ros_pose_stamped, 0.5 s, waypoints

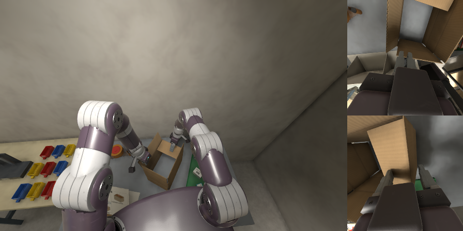R 501 -153 185, -13 23 -96, 75 -61 -25, 71. L 375 55 321, 5 -9 -99, -64 -77 4, 10. Base. Camera 21 -22 1062, 66 -18 -73, -26 -97 0
right_pose: {position: {x: 0.5008, y: -0.1530, z: 0.1852}, orientation: {x: -0.898, y: -0.419, z: 0.008, w: 0.134}}
right_gripper: {position: 0.0707}
left_pose: {position: {x: 0.3753, y: 0.0550, z: 0.3209}, orientation: {x: 0.940, y: -0.338, z: 0.040, w: 0.036}}
left_gripper: {position: 0.0100}
base: {forward: 0.0000, left: 0.0000, turn_left: 0.000}

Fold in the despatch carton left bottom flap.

right_pose: {position: {x: 0.5003, y: -0.1535, z: 0.1846}, orientation: {x: -0.898, y: -0.420, z: 0.007, w: 0.131}}
right_gripper: {position: 0.0705}
left_pose: {position: {x: 0.3124, y: 0.0346, z: 0.3155}, orientation: {x: 0.937, y: -0.334, z: 0.072, w: 0.069}}
